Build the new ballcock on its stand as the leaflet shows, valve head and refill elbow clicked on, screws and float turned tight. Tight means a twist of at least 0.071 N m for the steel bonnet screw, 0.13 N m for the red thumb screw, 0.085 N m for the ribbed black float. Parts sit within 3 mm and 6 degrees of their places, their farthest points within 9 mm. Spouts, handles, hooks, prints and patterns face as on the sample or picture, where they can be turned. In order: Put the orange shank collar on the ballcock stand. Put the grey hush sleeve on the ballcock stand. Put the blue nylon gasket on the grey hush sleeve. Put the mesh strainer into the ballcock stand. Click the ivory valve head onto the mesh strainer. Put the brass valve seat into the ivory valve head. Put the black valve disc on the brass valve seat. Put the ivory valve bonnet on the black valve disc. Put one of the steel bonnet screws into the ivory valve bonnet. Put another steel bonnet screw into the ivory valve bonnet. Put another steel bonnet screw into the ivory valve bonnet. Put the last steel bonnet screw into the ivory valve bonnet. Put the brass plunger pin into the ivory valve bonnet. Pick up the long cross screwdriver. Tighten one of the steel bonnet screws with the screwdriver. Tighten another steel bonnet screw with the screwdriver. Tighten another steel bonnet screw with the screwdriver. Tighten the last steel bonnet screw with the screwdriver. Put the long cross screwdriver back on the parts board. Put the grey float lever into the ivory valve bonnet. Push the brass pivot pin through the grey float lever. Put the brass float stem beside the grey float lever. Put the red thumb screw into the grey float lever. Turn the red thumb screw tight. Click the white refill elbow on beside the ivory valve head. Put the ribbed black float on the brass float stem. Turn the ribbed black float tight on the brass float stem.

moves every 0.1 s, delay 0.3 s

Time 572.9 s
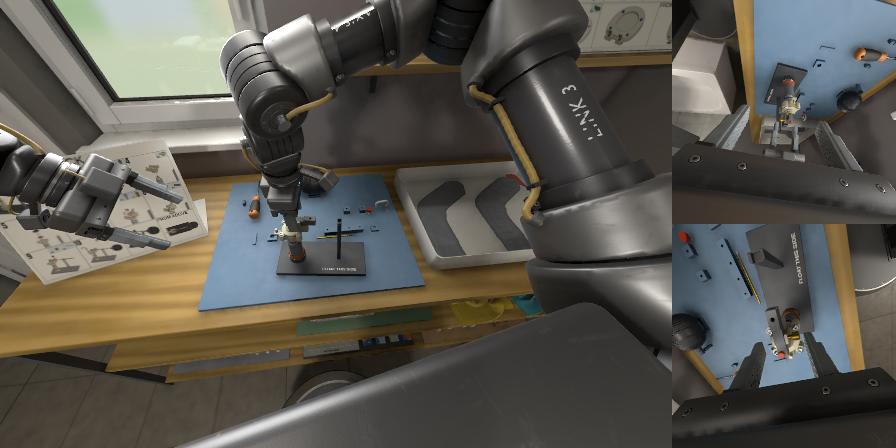C549 R479594338500599512498512401050e537502334 L429575319556580520484486598087e353532255 E484550

L499500499498498500500
L500500500
hold
hold
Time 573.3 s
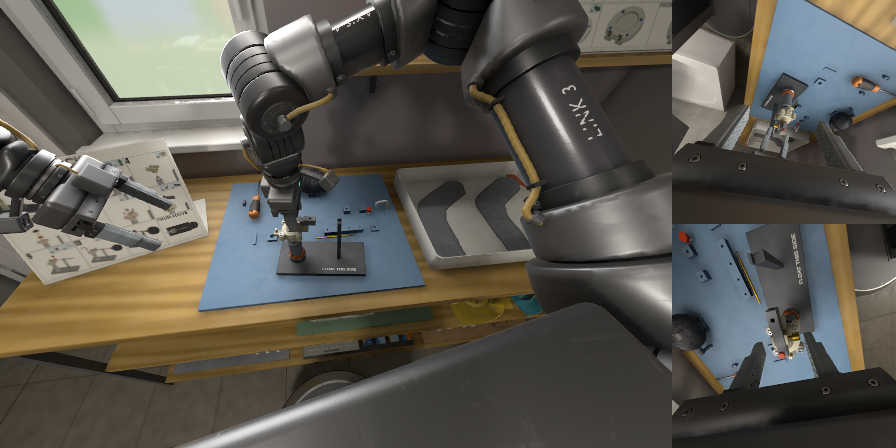C549 R480594338500599512498512401050e537502334 L425575318554583516472500596087e354530256 E484550

R500503499
R500506499
R500508499
R500507500
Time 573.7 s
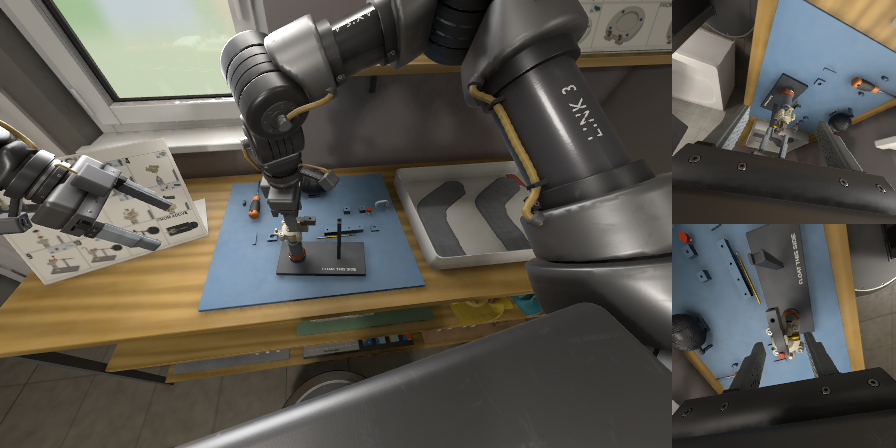C549 R480594338500599512498512401050e537502334 L425575318554583516471500596087e354530256 E484550

R500505500
hold
hold
hold
